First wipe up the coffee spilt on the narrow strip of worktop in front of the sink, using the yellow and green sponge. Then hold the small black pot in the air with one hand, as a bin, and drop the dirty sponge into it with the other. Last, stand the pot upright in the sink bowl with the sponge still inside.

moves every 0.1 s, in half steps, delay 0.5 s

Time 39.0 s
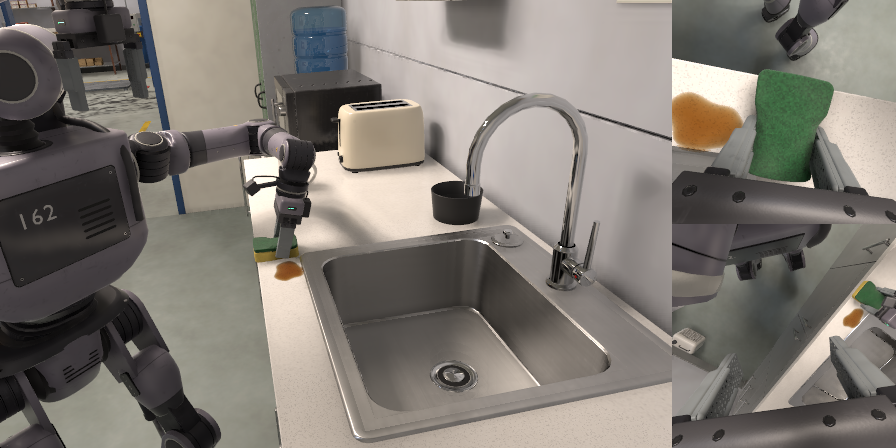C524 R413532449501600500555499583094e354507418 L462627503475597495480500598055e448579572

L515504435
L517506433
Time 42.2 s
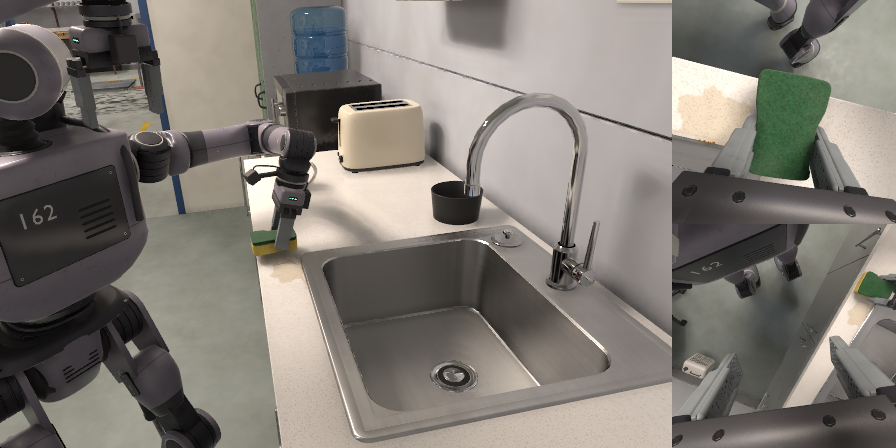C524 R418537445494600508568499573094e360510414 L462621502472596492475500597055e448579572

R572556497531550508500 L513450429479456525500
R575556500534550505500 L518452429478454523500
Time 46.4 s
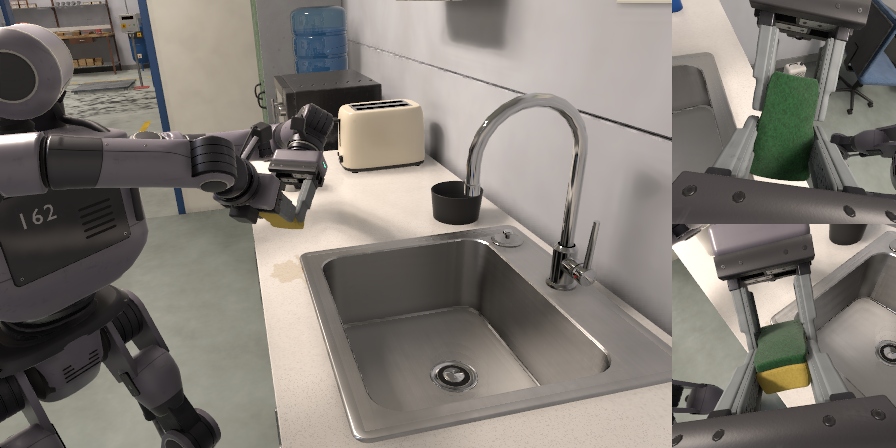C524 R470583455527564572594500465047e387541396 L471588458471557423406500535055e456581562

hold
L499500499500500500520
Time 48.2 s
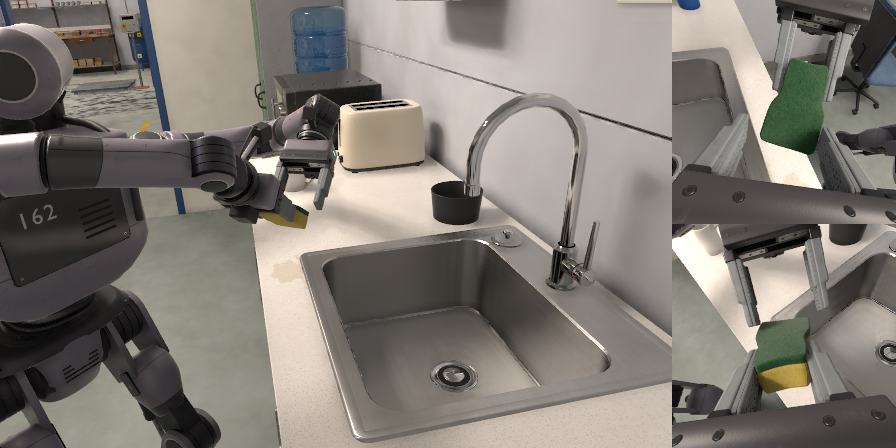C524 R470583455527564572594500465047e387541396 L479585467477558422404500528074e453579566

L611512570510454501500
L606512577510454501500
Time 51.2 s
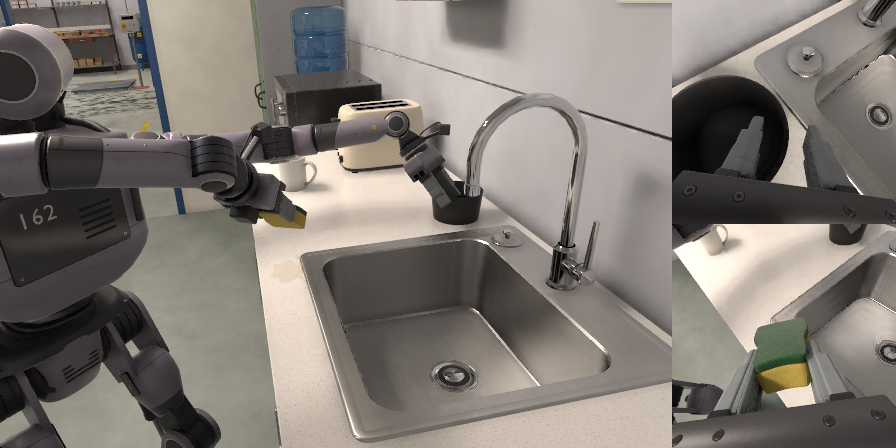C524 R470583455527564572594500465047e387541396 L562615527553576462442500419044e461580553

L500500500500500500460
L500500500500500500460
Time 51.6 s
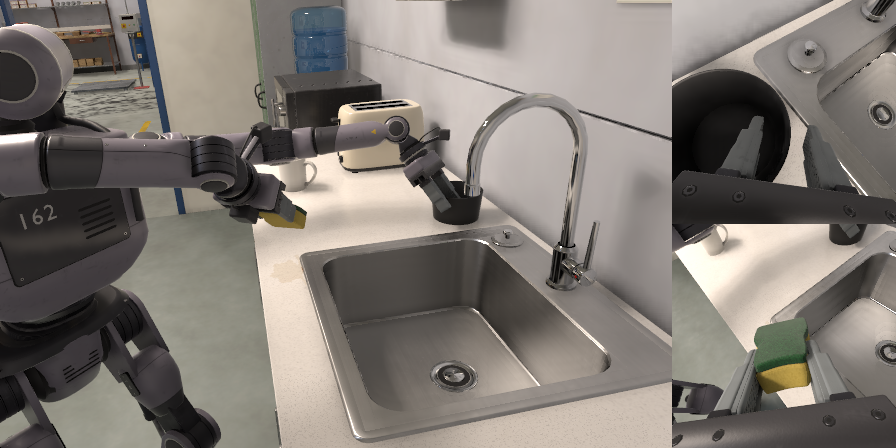C524 R470583455527564572594500465047e387541396 L562617527553576462441500419044e461581553

hold
hold
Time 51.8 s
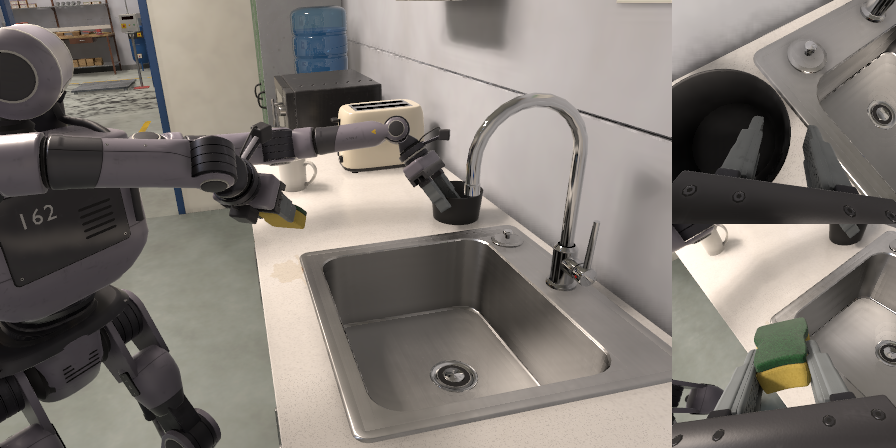C524 R470583455527564572594500465047e387541396 L562617527553576462442500419044e461581553

hold
hold
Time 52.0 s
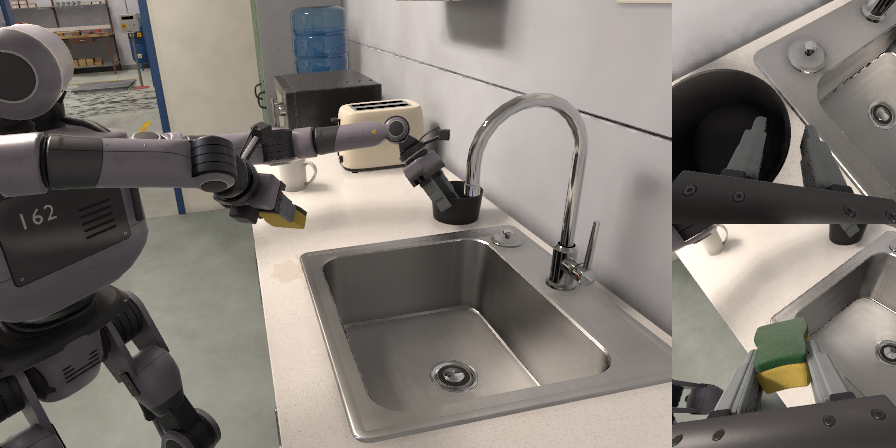C524 R470583455527564572594500465047e387541396 L562617527553576462442500419023e461581553

hold
hold
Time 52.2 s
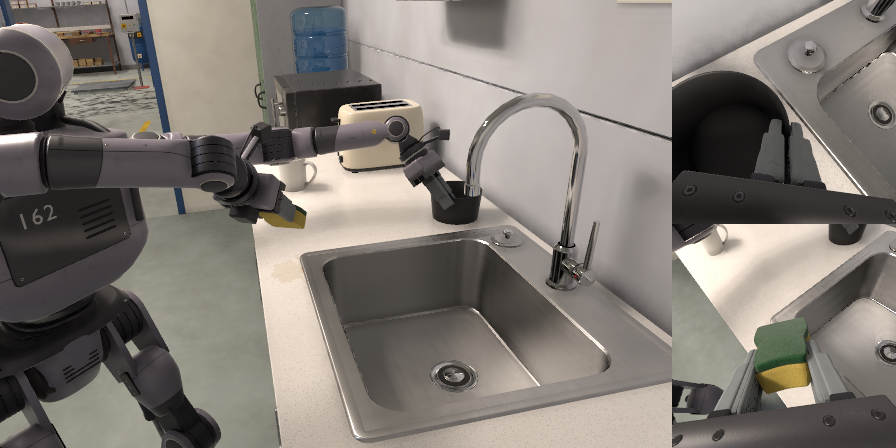C524 R470583455527564572594500465047e387541396 L562617527553576462441500419009e461581553

L500492497499502501500
R501500499 L497482494499504501500
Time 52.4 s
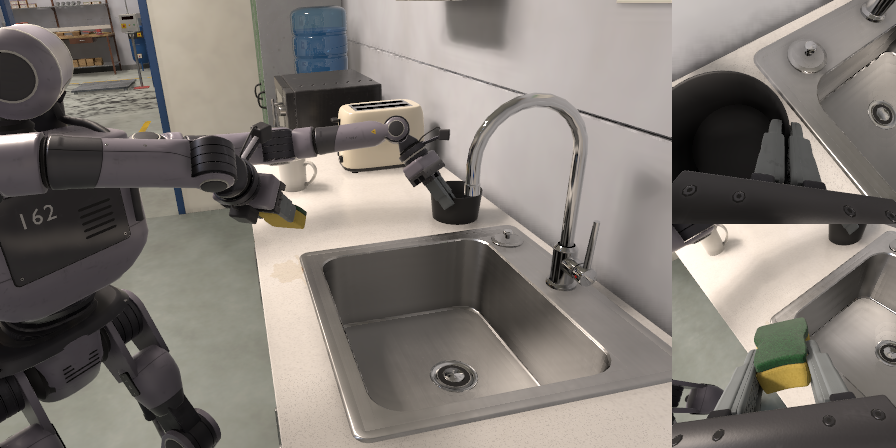C524 R470583455527564572594500465047e387541396 L562617527553576462442501419008e461581553

R506498497501504499500 L490472482499508501500
R511498497504506498500 L481466468500516500500
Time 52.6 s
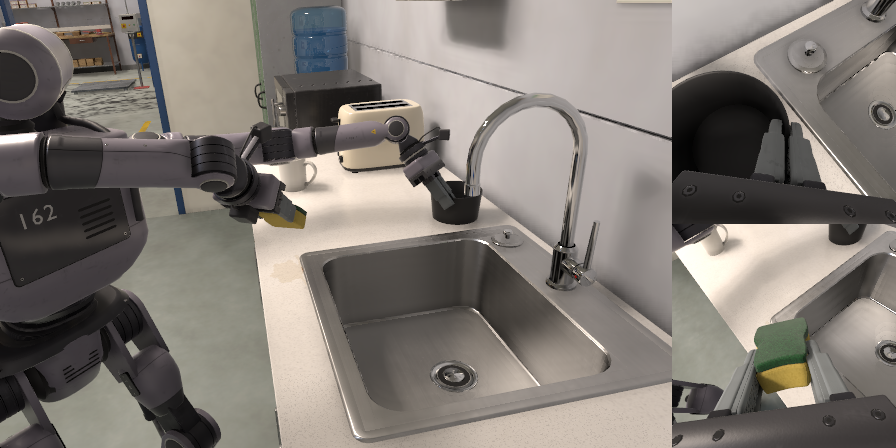C524 R470583455527564572594500465047e387541396 L562617527553576463442501419008e461581553

R520494494507512496500 L468464447500528500500
R528494491510518493500 L455468432500536500500
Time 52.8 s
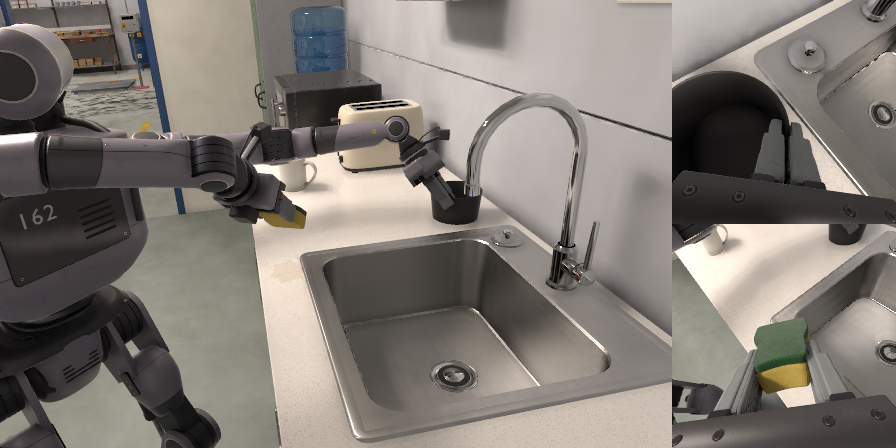C524 R470583455527564572594500465047e387541396 L562616527553576462441501419008e461581553

R534492488514522491500 L440474418500544500500
R538490486515524490500 L427480411500552500500
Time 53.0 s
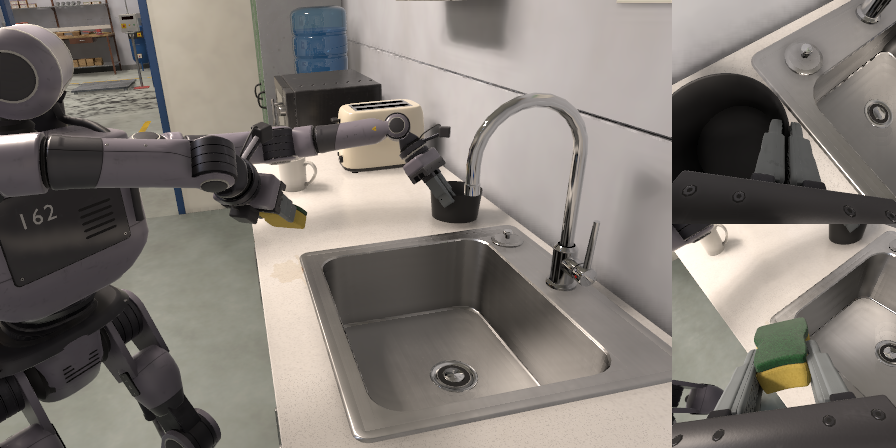C524 R471583455527564572594500465047e387541396 L561614527552576461440500420008e461580552

R542490485515526490500 L419486409500556500500
R542490485515528490500 L414488410500556500500
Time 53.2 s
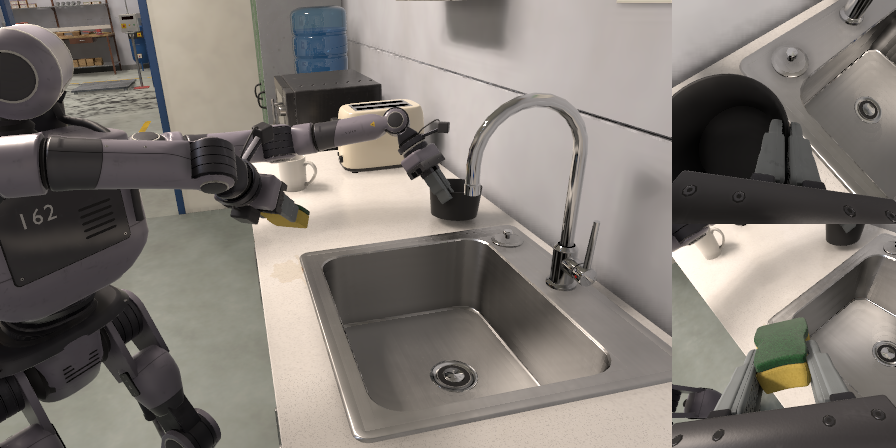C524 R472583454529563572593500463047e387541396 L560611524550576459436500423008e461579553

R538492486514526491500 L410488417500556500500
R532492487513522493500 L408488420500556500500
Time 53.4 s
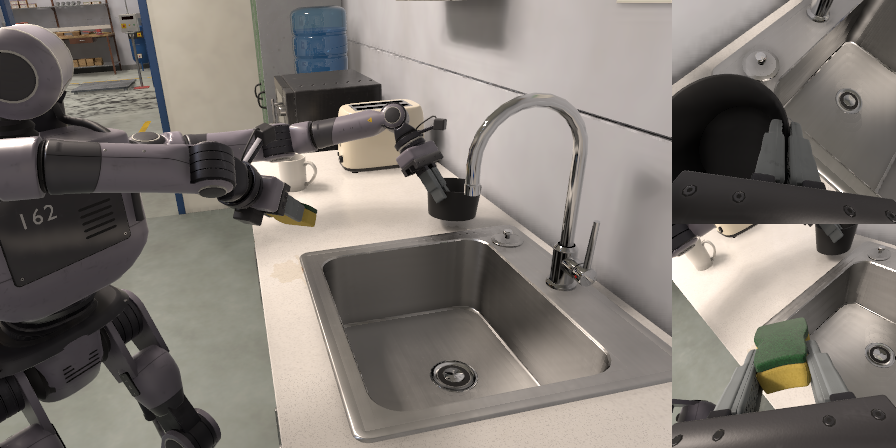C524 R475582453537559572590499456047e387541395 L554607515542576451425500434008e460579554

R524494490510516496500 L405490426499556501500
R517496494507510496500 L402492429499556501500
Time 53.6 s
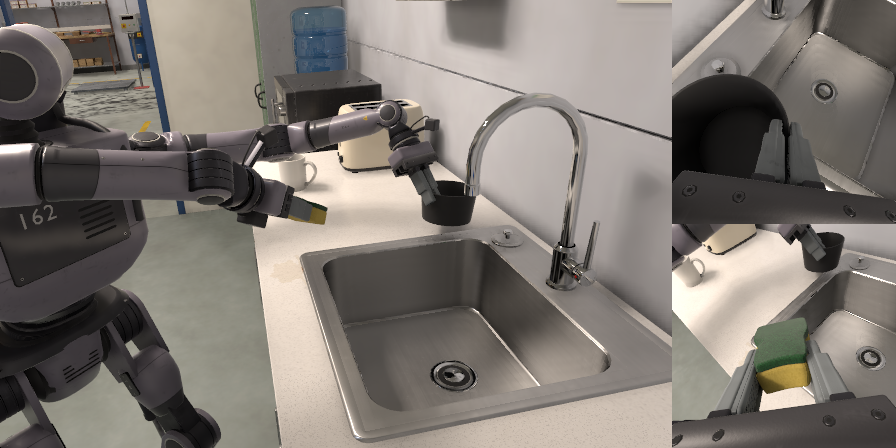C524 R479581452545553572585498448047e386542393 L546605505532576444413500450008e460579555

R510498498504506496500 L398492433500556500500
R504498498e500496503 L397494437500556500500
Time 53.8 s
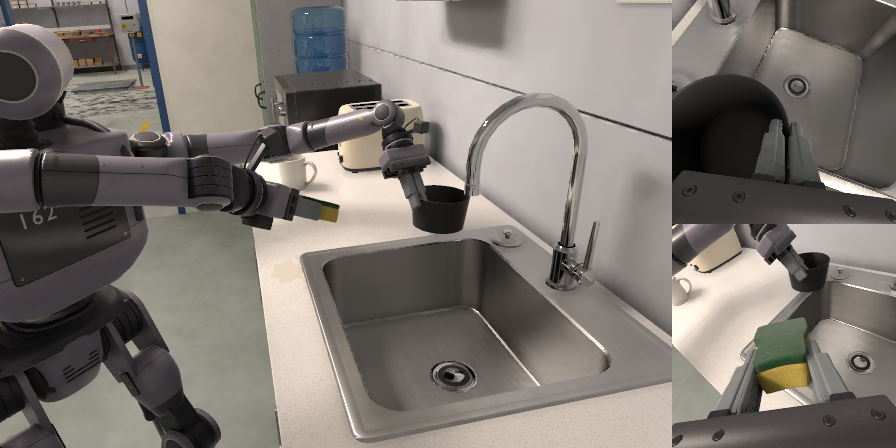C524 R483580451552549570581499441047e386543391 L539605498524576440407500463008e459580555

L394494443500556500500
R500500500 L393496450500554500500e507502484
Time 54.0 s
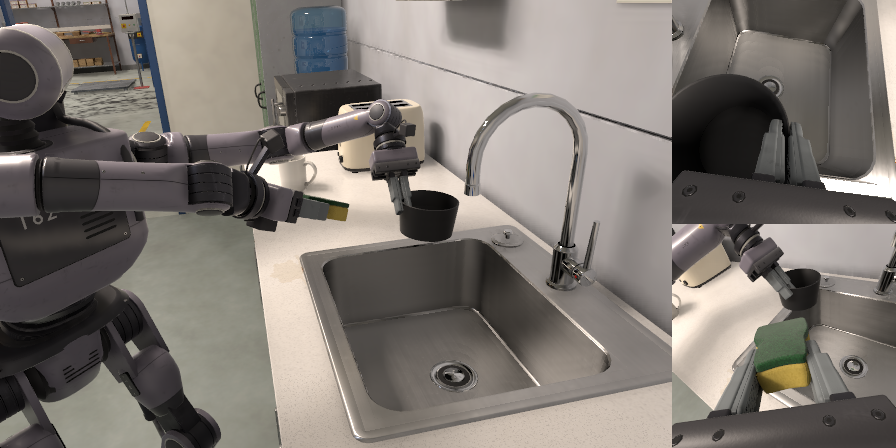C524 R486580449559544568576499435047e386544390 L529603490511576436401500483008e460580555

R503508503 L403496460500548500500e505502486
R507514507 L414498468500542500500e505502486
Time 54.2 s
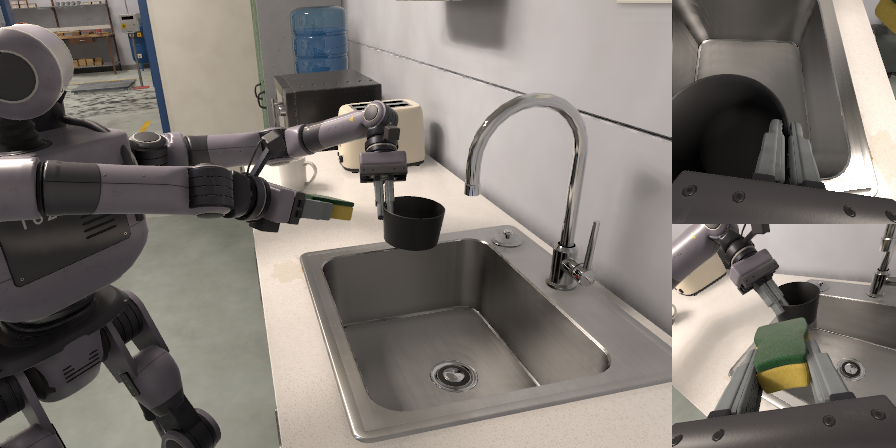C524 R489579448562541567573500432047e387545390 L516602481494576435400499508008e460581554

R510520512 L436498477499532501500
R512520514 L457498487499522501500
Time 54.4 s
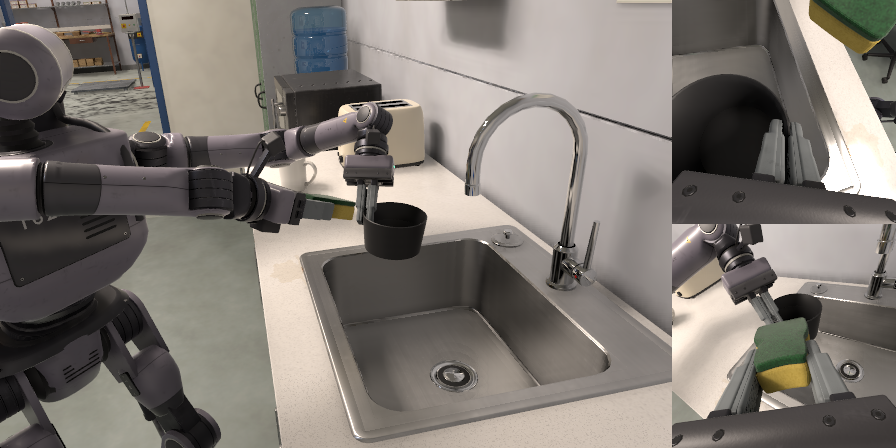C524 R489579448563540566572500431047e387545390 L505602475481576438404500528008e461582552

R510518512 L477498492
R507516510 L491500497500504500500
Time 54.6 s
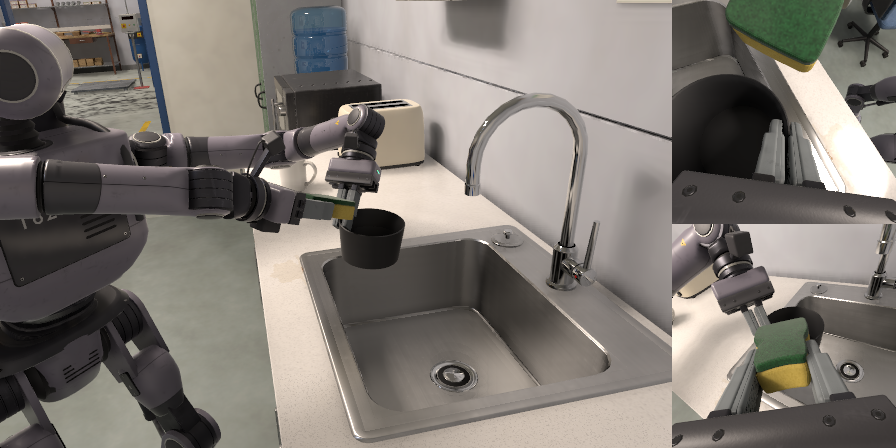C524 R489579448563540566572500431047e387545390 L494601470470576443411500546008e461582551

R506510506
hold
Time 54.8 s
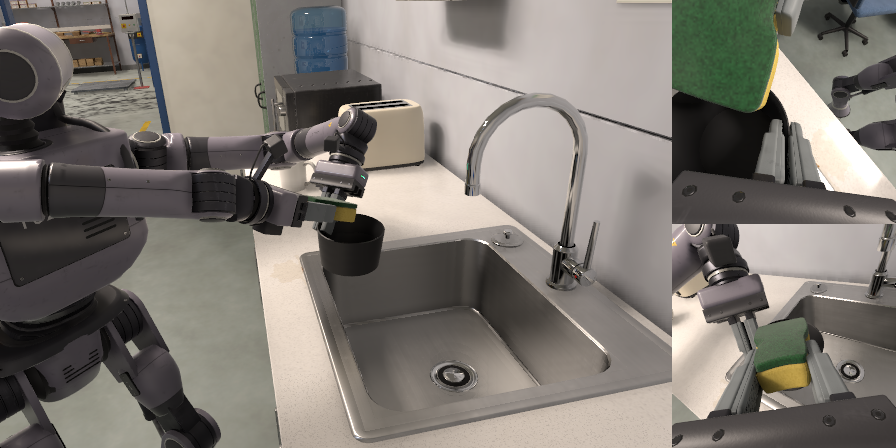C524 R490581449563540566572500431047e387546391 L486601467462576448419500558008e462582549

R500500500
hold
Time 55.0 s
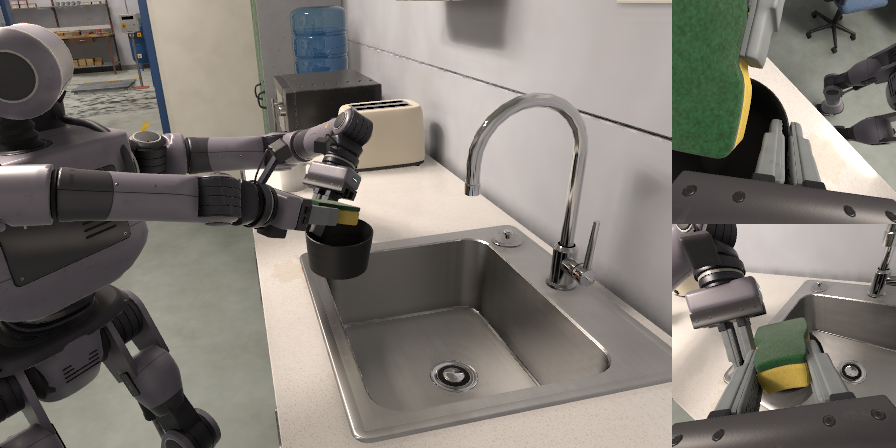C524 R491582450563540566572500431047e389548392 L483601466459576449422500563008e462583548

R500500500500500500490
R503500506500500500490
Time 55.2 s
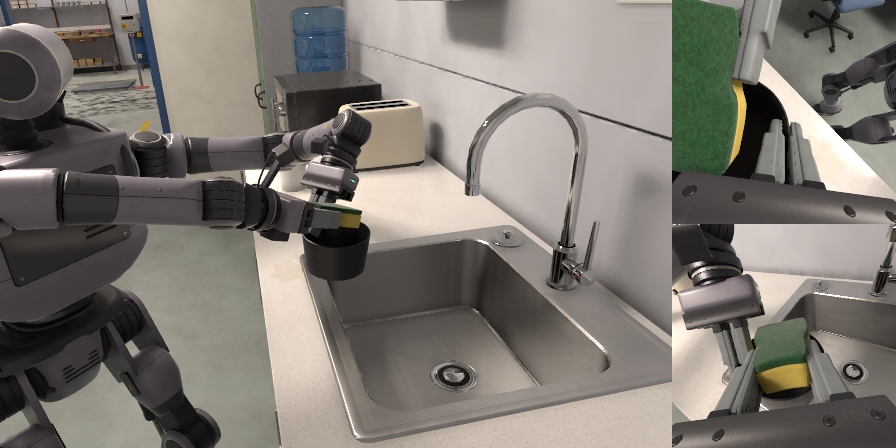C524 R492584452563540566572500431047e390549393 L481601466458576450423499564008e463583548

R505502513500500500490
R508506521 L500500500
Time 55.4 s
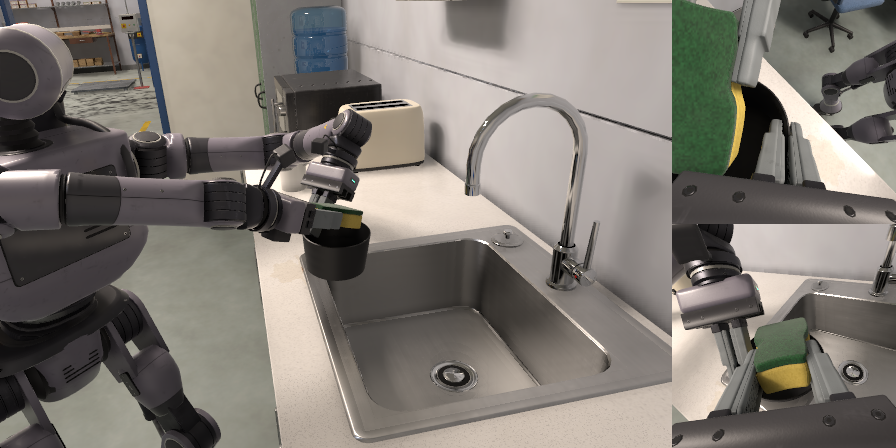C524 R492585452563540566572500431047e390550394 L481601466458576450423499564008e463583548

R510510524499502501490
R507510518499502501490
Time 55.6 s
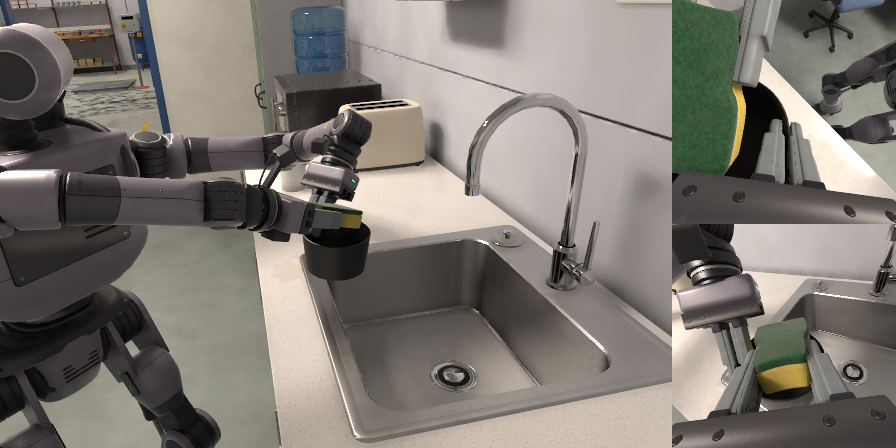C524 R492585452563540566572500431047e390550394 L481601466458576450423499564008e463583548

R504508510500500500540
R501506501500500500540
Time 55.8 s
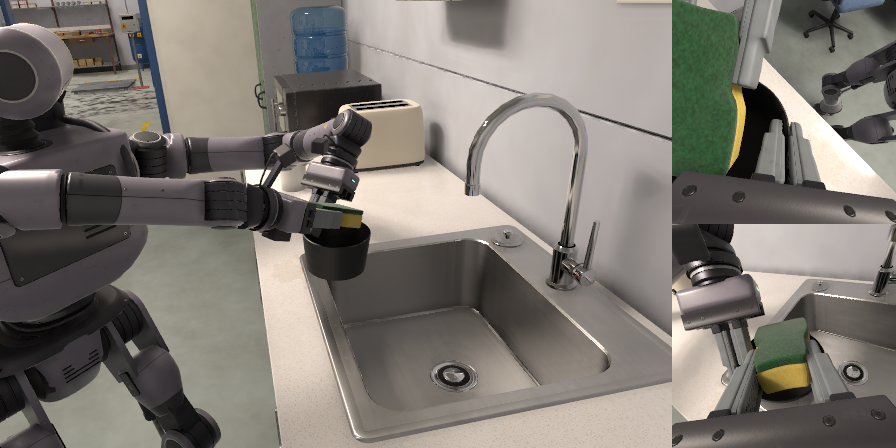C524 R492585452563540566572500431044e390550394 L481601466458576450423499564008e463583548

R500504500500500500540
R499500501500500500540
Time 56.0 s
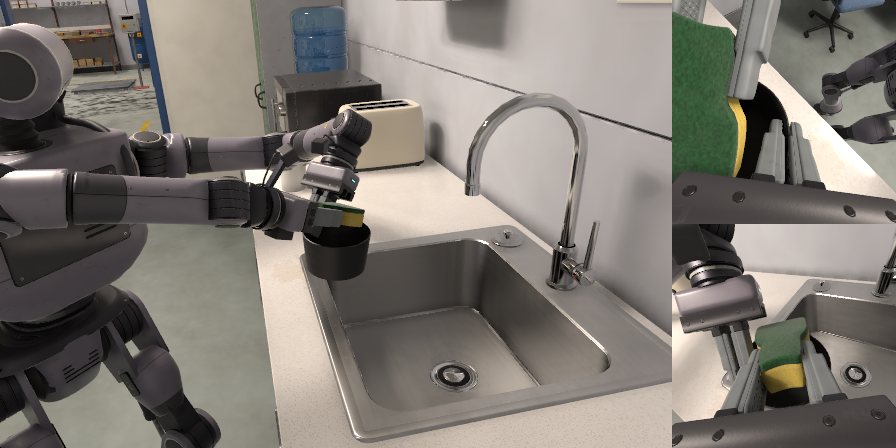C524 R493586455563541566572500431039e391550396 L481601466458576450423500564008e463583548

R500500500500500500540
R500498500500500500516
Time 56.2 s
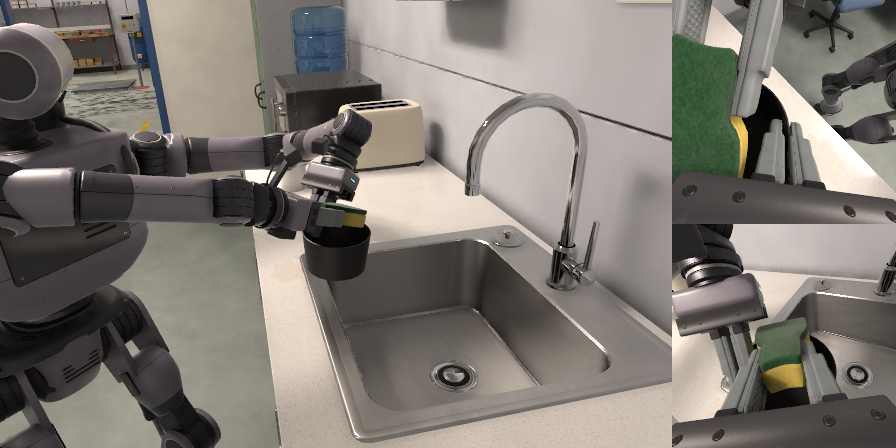C524 R494586457563541566572500431039e392551398 L481601466458576450423500564008e463583548

R500500500
hold
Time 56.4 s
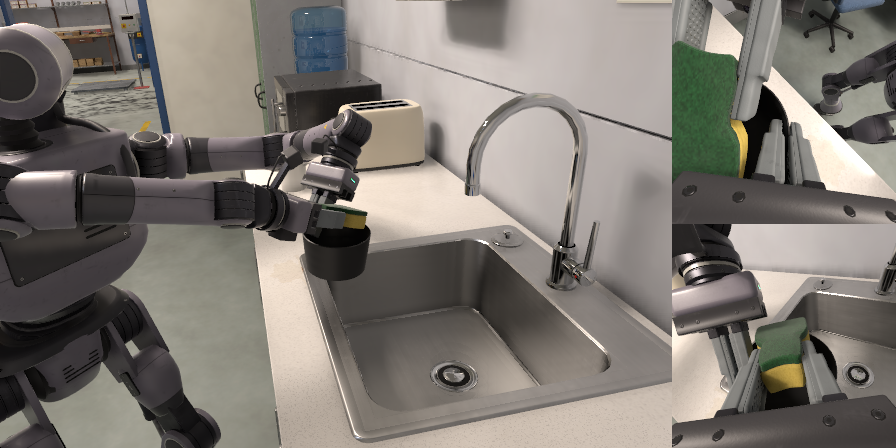C524 R494587457563541566572500431039e392552398 L481601466458576450423500564008e463583548

hold
hold
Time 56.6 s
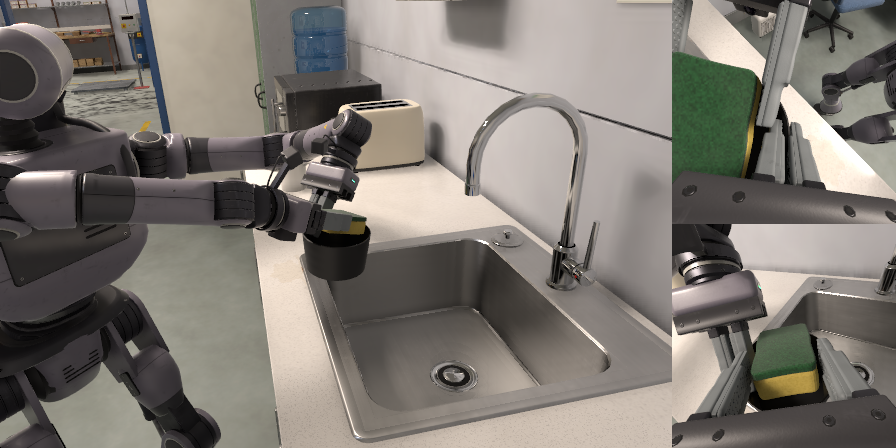C524 R494587457563541566572500431079e392552398 L481601466458576450423500564008e463583548

hold
hold
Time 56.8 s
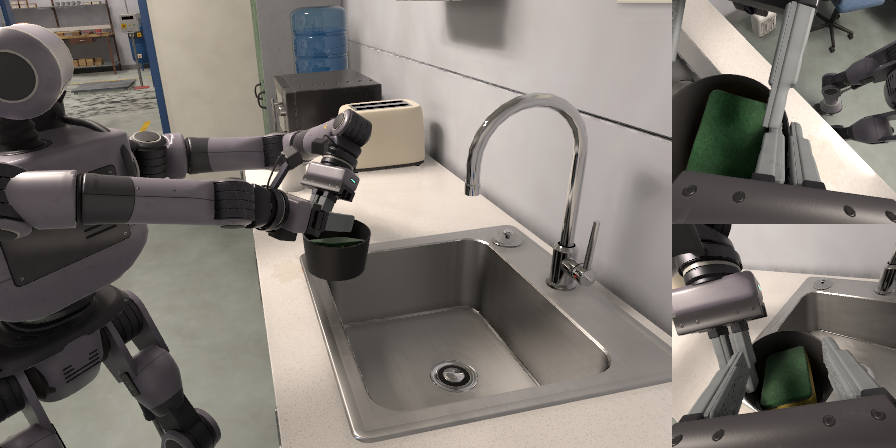C524 R494587457563541566572500431079e392552398 L481601466458576450423499564008e463583548

R499490499 L501498499
R496480496 L504496496499498499500
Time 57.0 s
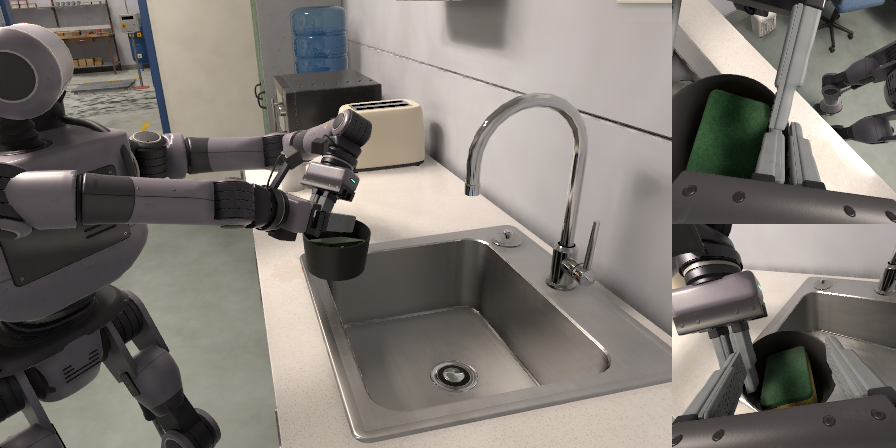C524 R494587457563541566572500431086e392552398 L481601466458576450423499564008e463583548

R487466488 L518494487499494499500
R477456475 L536492477500490500500
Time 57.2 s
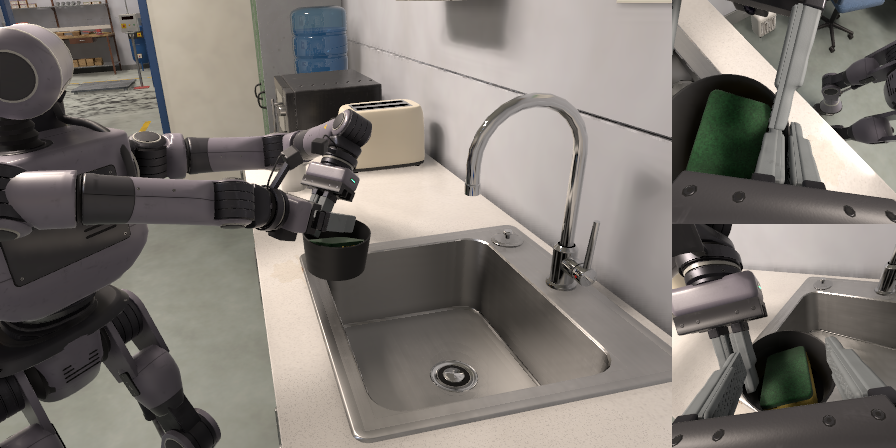C524 R494587457563541566572500431086e392552398 L481601466458576450423499564008e463583548

R467448463 L559498465500486500500
R461446457 L578512459500482497500
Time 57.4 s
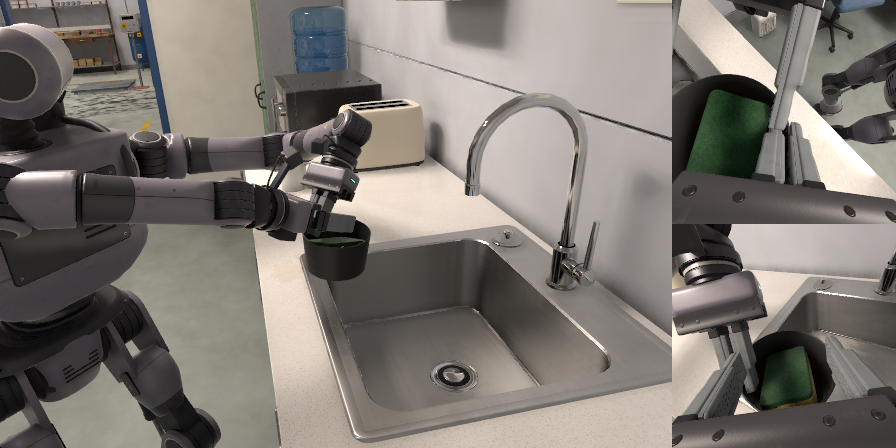C524 R494587457563541566572500431086e392552398 L481601466458576450423499564008e463583548

R464454463 L587536461500480497500
R470466471 L584560467501480499500
